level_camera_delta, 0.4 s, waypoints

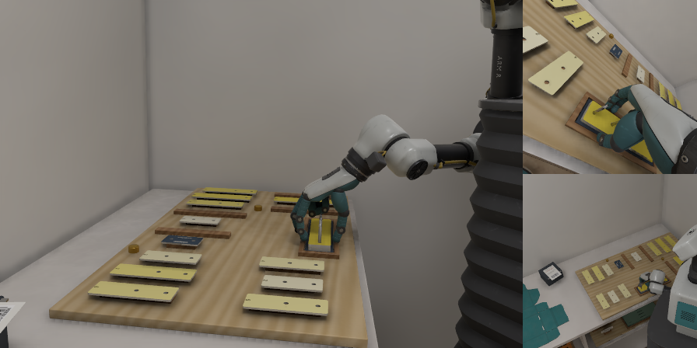R 123 300 906, -2 100 3, -99 -2 14, 47, tips 15 16 124, 24 78 126, 7 78 126, -10 42 57, -22 42 51. Base. Camera 341, 0 20 98, 100 -2 0

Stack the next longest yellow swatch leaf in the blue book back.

R500488500500500500502t500498500i500501500m500502500r500498505l501498506 B500500500
